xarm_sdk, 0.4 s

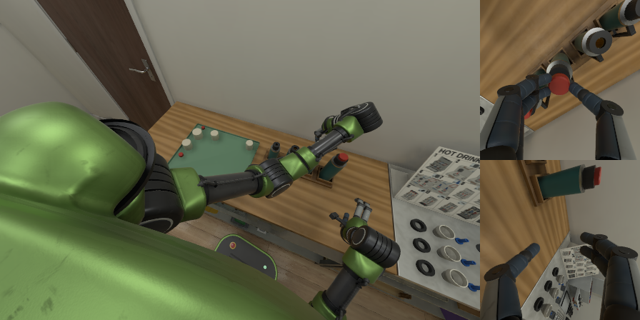R 462 -259 191, 89 -8 -46, 46 -5 89, 62, tips 0 -40 146, 12 39 147, -12 39 147. L 656 -57 240, -3 -2 -100, 62 79 -3, 26, tips 0 22 145, 12 -21 147, -12 -21 147. Base. Head 31 58. Camera 93 33 820, 46 27 -84, 51 -86 0
right.set_servo_cartesian([461.9, -258.5, 191.5, 117.2, -0.2, 84.5])
right.set_gripper_position(418)
right.move_thumb(0.0, -40.3, 145.5)
right.move_index(11.5, 38.9, 146.7)
right.move_middle(-11.5, 38.6, 146.6)
left.set_servo_cartesian([656.3, -57.3, 239.6, -178.3, -0.5, 141.8])
left.set_gripper_position(174)
left.move_thumb(0.0, 22.0, 145.1)
left.move_index(11.5, -20.9, 146.7)
left.move_middle(-11.5, -20.8, 146.5)
base.move(0.0, 0.0, 0.0)
head.move(30.5, 57.6)

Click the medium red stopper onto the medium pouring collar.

right.set_servo_cartesian([461.7, -258.0, 191.7, 117.2, -0.1, 84.6])
right.set_gripper_position(421)
right.move_thumb(0.0, -39.9, 146.0)
right.move_index(11.5, 39.9, 146.7)
right.move_middle(-11.5, 39.0, 146.6)
left.set_servo_cartesian([660.1, -62.1, 228.5, -178.1, 0.2, 142.2])
left.set_gripper_position(75)
left.move_thumb(0.0, 12.1, 142.1)
left.move_index(11.5, -12.1, 143.9)
left.move_middle(-11.5, -14.5, 144.7)
head.move(30.4, 57.6)
